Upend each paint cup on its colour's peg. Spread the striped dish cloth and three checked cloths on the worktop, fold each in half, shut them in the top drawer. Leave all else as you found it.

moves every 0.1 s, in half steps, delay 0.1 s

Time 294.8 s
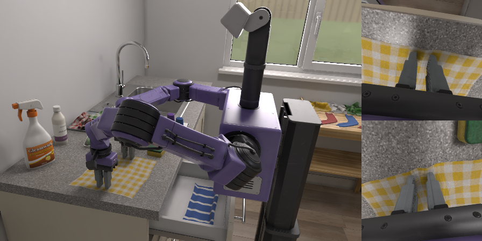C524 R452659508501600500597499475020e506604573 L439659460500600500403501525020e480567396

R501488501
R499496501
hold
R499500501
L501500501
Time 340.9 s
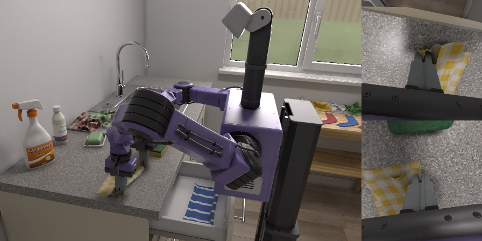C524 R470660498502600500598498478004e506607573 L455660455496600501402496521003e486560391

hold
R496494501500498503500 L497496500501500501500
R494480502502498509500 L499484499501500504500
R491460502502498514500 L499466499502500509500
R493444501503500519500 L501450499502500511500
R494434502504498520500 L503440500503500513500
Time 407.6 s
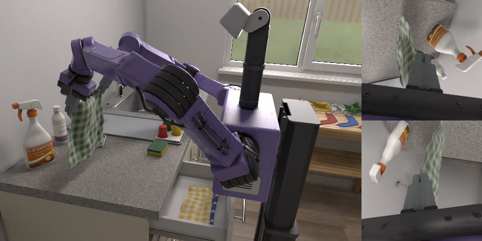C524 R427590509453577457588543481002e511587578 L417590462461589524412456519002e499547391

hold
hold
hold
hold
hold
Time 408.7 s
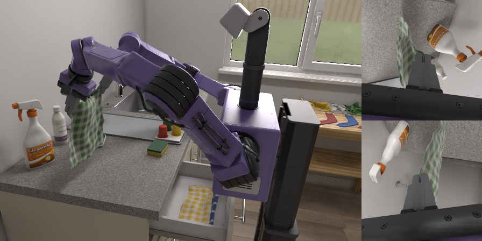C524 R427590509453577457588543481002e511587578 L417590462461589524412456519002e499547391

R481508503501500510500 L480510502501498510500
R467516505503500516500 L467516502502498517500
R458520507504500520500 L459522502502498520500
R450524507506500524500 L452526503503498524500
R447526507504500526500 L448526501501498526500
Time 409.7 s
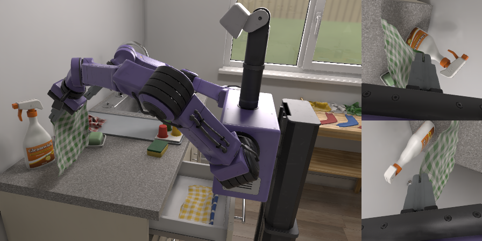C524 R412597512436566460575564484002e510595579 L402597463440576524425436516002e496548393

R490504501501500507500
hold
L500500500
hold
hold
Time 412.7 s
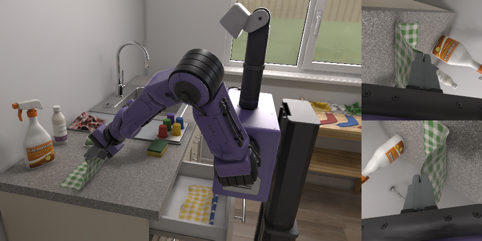C524 R441628505428562467568571485002e525609592 L430628456432569525432428515002e511539392

R543548491503504495500 L543546491499498496500
R543546491504504496500 L543546491498498494500
R543544491506504495500 L543546491
R543542491505506493500 L542544493498498494500
R540540491505506490500 L542540493496498493500
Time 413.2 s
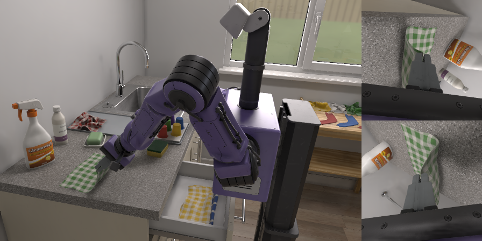C524 R450637503430565471570569485002e527612593 L439637454434572523430430515002e508541389

R539538492505506488500 L539538492496498490500
R539534492505506485500 L539534492495498488500
R539532492505506485500 L539532492497500487500
R537532491505506485500 L537532491495500486500
R537532491505506485500 L536532492495498486500
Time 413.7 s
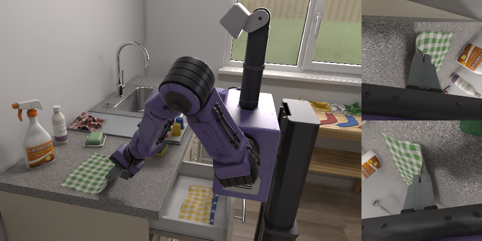C524 R458645502434572477575564484002e525612592 L447645452439576520425436516002e507542389

R536530492505506482500 L536530492494498484500
R534528494505508482500 L534530494494498484500
R533530495505506479500 L534530494494498481500
R532530493506506476500 L533530492493498480500
R532530493504504475500 L532530493493500477500
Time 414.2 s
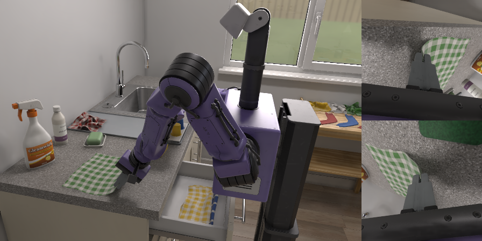C524 R465651500443580482582555482002e522612590 L454651451447583516418445517002e506541393

R532528493503506473500 L532528493492500475500
R529526493503504473500 L527526495493500477500
R524520494503504479500 L523520496494498478500
R514512498502502485500 L516514497
R509506498
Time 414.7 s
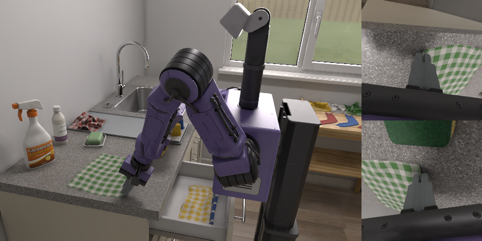C524 R471657499457589486590540480002e518612587 L460657449461591512411460519002e506540398

hold
hold
hold
hold
R500502500503502492514 L500500500496500493514
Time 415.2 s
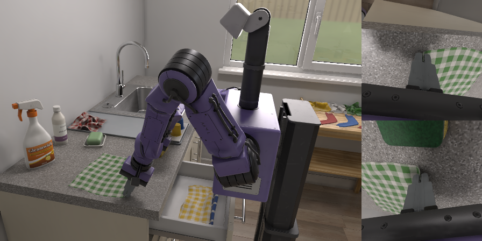C524 R472657499460591487591537480002e518612586 L462658449464593511409463519002e506540398

R501502501505504482500 L501498499494500484500
R501500501509504474500 L503498500490500477500
R506500500510504469500 L507498499489500472500
R514498501510504472500 L516500497492500473500
R528500502509504474500 L526500496493500474500
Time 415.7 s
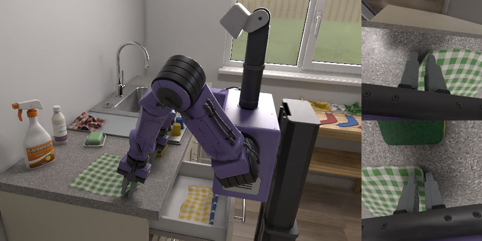C524 R473658499473596492595525480016e514610583 L462657449476597505405475521016e502543395

R541500504508502476500 L536500492496500477500
R548500506508502476500 L543500491496500480500
R548500506507502478500 L542500490497500481500
R541496504505502479500 L536498489495500483500
R524480503505500482500 L522480494497500484500
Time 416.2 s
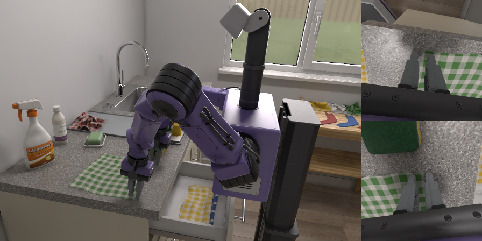C524 R481658500490599498597509479016e512608581 L469658447491600502403491521016e500546390

R506458500504500486500 L507460499497500487500
R492442499503500489500 L496442504498500489500
R483438499501500492536 L487438506498500491536e511500479
R469452501500500494500 L472454511
R453472504 L455472516
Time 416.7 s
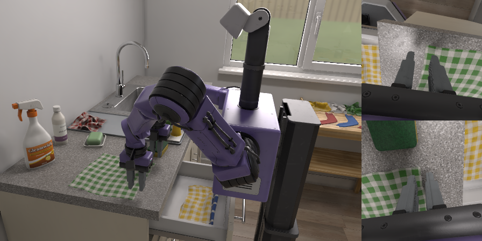C524 R481649500499600500598501479033e510603579 L470649447499600500402499522042e502546386

R436488509 L435488520
R423496512 L419494524
R413498513 L409496527
R409496512 L406498527
R411496512 L406498527
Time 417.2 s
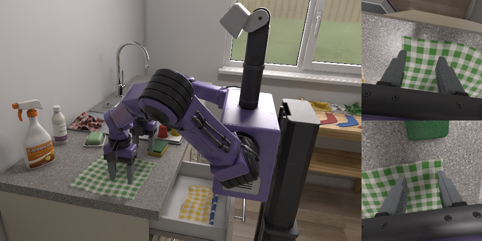C524 R467646502500600500598500479052e507600576 L455646452500600499402501521052e497549390

R419498511 L412498525
R431498510 L424498522e461530529
R444498509 L441498518
R464498505 L462498512
hold
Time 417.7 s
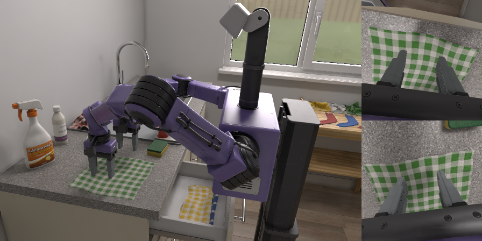C524 R452646504500600500598500479052e504598570 L439646457501600500402501522052e488554398

hold
hold
hold
R500510500 L500510500
R501522499500502500500 L501522501500502500500
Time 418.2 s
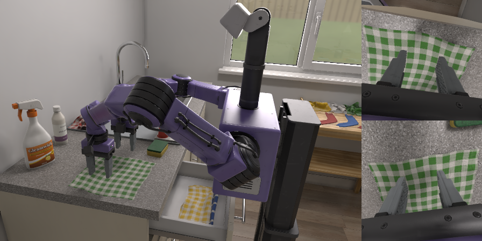C524 R451646504500600500598500479052e503598569 L438645457500600500402500521052e487555399

R501536499500504500500 L503536500
R502544496 L503546500500504500500
R500550497501504499500 L503550500500504500500
R502550496501504499500 L504552502500504500500
R500544497500504500500 L504546502501504501500
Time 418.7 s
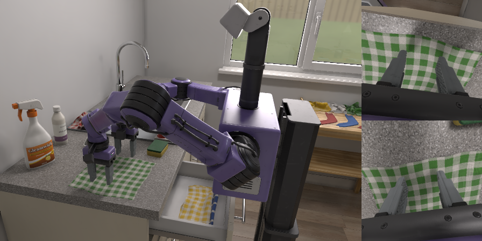C524 R451654504500600500597500477052e503601569 L438653457500600500403500524052e485558400

R501536499500504500500 L501538501
R501524499 L501524501
L501512501500502500500
hold
hold
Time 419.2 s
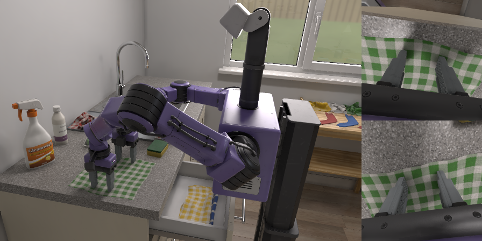C524 R451660503500600500597500475052e503605569 L439660458500600500403500525052e483560401

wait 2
R500502500 L500502500
R500506500 L500504500
R500510500 L500506500
R500512500 L500506500
R500512500 L500506500
R500512500
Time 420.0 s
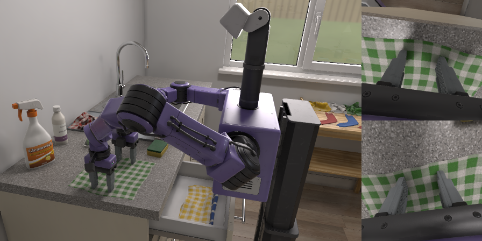C524 R451660503500600500597500475052e503606569 L439660458500600500403500526052e482561402

R500512500500500500500 L499506499
R500510500500500500495 L499506499500500500495
hold
hold
R499508501 L497508500
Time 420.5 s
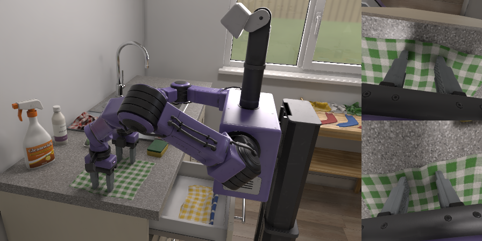C524 R451660503500600500597500475047e503606569 L439660458500600500403500526047e482561402

R499508501500500500496 L497508500500500500496
hold
R499510501500500500495 L499506499500500500495
hold
R499508501500500500496 L499508499500500500496
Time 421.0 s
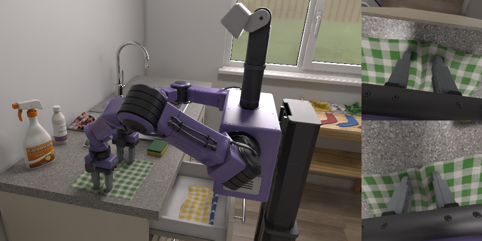C524 R451660503500600500597500475038e503606569 L439661458500600500403500526038e482561402

hold
R499510501500500500495 L497508500500500500495
L497506500
R497510500500500500495 L497506500501500499495
L497508500
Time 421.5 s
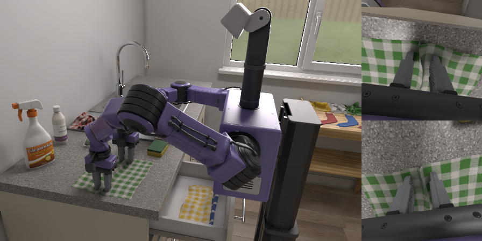C524 R451660503500600500597500475030e503606569 L439661458500600500403500526030e482561402

R496508501500500500496 L497508500500500500496
hold
R499510501500500500495 L497508500500500500495
hold
R499510501500500500492 L497506500500500500492
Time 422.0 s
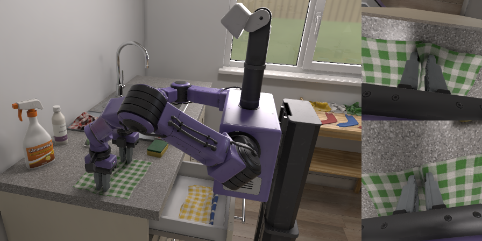C524 R451660503500600500597500474017e503606569 L439661458500600500403500526017e482561402

R499510501500500500492 L497508500500500500492
hold
hold
R496508501500500500495
hold
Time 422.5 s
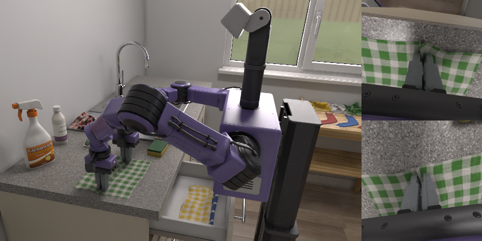C524 R451660503499600500597501474008e503606569 L439660458499600500403500526008e482561402

R497510503
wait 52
L497502500
L500504500501498499505
hold
R499508501
L499504501500500500500
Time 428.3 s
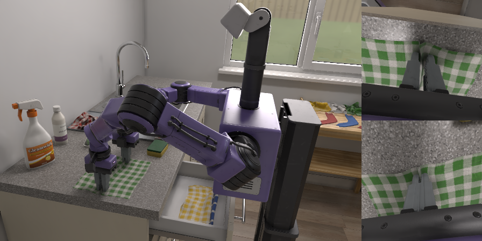C524 R451660503499600500597501474002e503606569 L439660458500600500403500525013e482561401

L499504501500500500493
L499504501500500500493
hold
L497504500500500500495
hold
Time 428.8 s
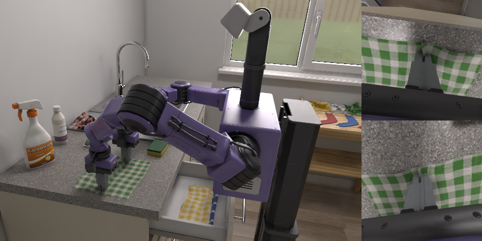C524 R451660503499600500597501474002e503606569 L439660458500600500403499525003e482561402

hold
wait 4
R497500503 L497494500
R496490501501498501500 L497484500500500503500
R496476501501498504500 L496470501501500504500
R497460500501498507500 L499460501501498507500
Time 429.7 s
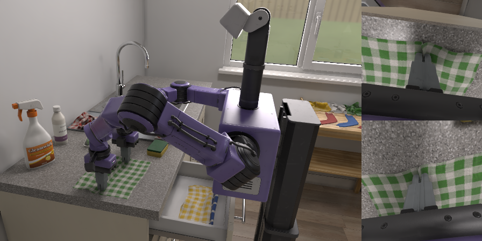C524 R451660503499600501597501475002e503605569 L439659458499600500403499525002e483560401

R499450501502498509500 L497450500502498509500
R496446501502498509500 L497446500502498509500
R494444502502498509500 L494444500502500509500
R491444502502498511500 L493446501502500511500
R484442503503498519500 L486444502505498517500
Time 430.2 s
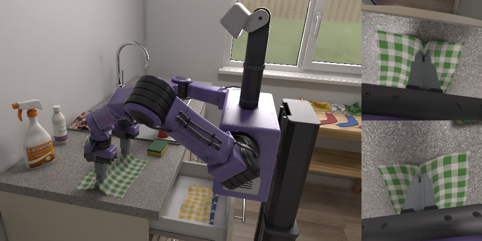C524 R450650504493600502597507476002e503600570 L438649458493600502403493524002e487555399

R474440504505498527500 L479440503505498527500
R461436505508498536500 L467436502506498534500e538468482
R450434504509498540500 L457432503509498540500
R443434505510498545500 L447434504510496545500
R437436508511498546500 L443436505511496546500
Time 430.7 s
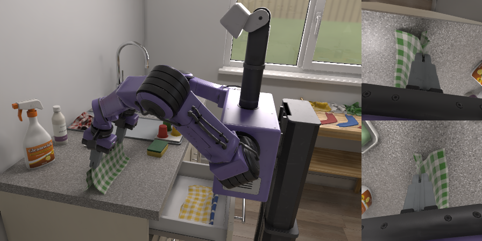C524 R443637504472596506593529478002e504594571 L432636458472596506407471522002e494549396

R437444508511498546500 L442444506510498547500
R437452510510498545500 L443452508510498545500
R437470510508498539500 L443468511508500539500
R436484512506498534500 L440484511506500534500e506488537
R433496514505500530500 L434496513505500530500
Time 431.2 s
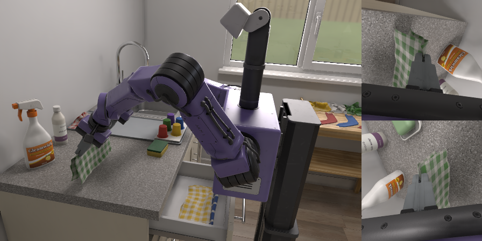C524 R430627506444582512580557483002e505590570 L420626460444582512420443518002e502542398

R431500516507500529500 L431500516507500529500
R431502516505500527500 L430502514507500529500
R431502516505500527500 L433502514505500527500
R437502513506500524500 L435502515504500526500
R441504512506500524500 L440502513504500523500
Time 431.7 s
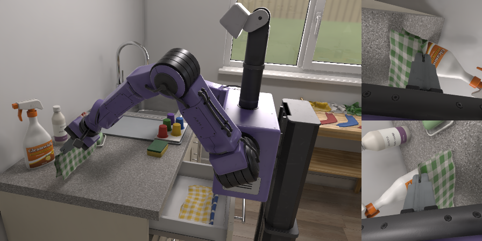C524 R416627509429569515568572485002e503593569 L406626463429569515433428515002e500542410

R450504510506500522500 L448502511504500520500
R458502507503500519500 L458500507505500517500
R474500504502500511500 L474500504503500513500
hold
L496498501
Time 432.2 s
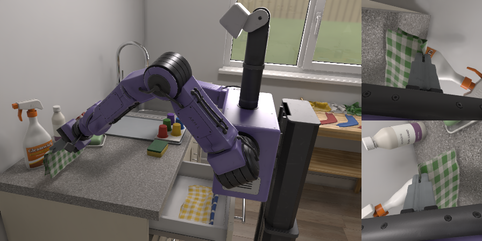C524 R407627511421559517558581488002e502596568 L397627465421559517442419513002e496545416

hold
hold
hold
B498500500
B491500500
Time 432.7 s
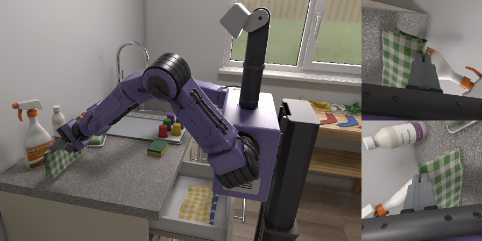C524 R407627511421559517558581488002e502596568 L397626465421559517443419512002e495546415

B479500500
B465500500
B452500500
B443500500
B438500500
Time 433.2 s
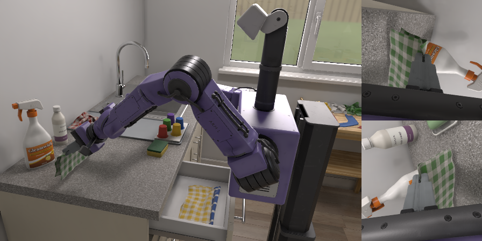C524 R422628508421559517558581488002e515596565 L412627462421559517443419512002e508546412

B436500500
B437500500
B441500500
B449500500
B459500500
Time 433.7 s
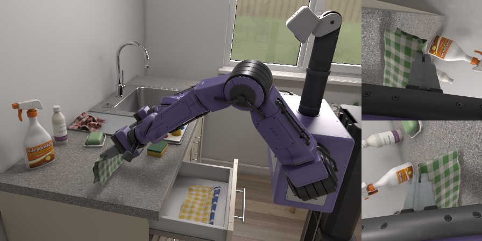C524 R455627502421559517557581488002e547596559 L445626455421558517443419512002e540546406

B472500500
B486500500
hold
hold
hold
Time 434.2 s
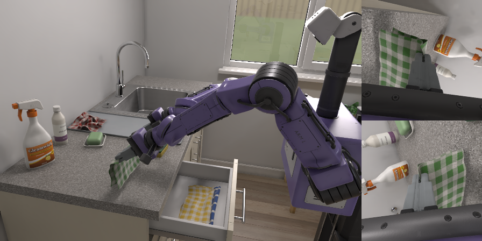C524 R464627500421559517557581488002e560596556 L454626453421558517443419512002e553546403

hold
hold
hold
hold
hold
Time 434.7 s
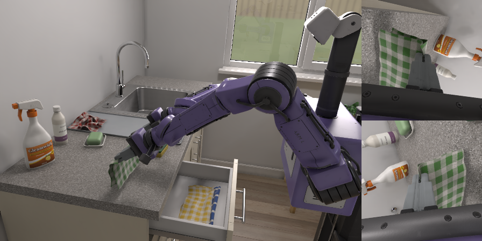C524 R464627500421559517558581488002e560596556 L454626454421558517443419512002e553546403

hold
hold
hold
hold
hold
